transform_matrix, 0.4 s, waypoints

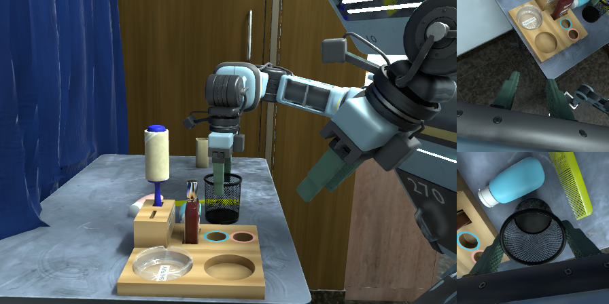R 482 -266 86, 0 0 -100, -42 -91 0, 84. L 479 173 224, 30 -51 -80, -86 -51 0, 42. Base. Camera 712 589 373, -26 -94 -24, -96 27 3
right matrix: 0.905 -0.424 0.001 0.482 -0.424 -0.905 0.000 -0.266 0.001 -0.001 -1.000 0.086; gripper: 0.084
left matrix: 0.407 -0.862 0.302 0.479 -0.693 -0.507 -0.513 0.173 0.595 0.000 -0.804 0.224; gripper: 0.042
base: 0.000 0.000 0.000

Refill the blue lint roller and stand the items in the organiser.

right matrix: 0.902 -0.432 0.001 0.478 -0.432 -0.902 0.000 -0.259 0.001 0.000 -1.000 0.137; gripper: 0.083
left matrix: 0.407 -0.862 0.302 0.480 -0.693 -0.507 -0.513 0.173 0.595 0.000 -0.804 0.224
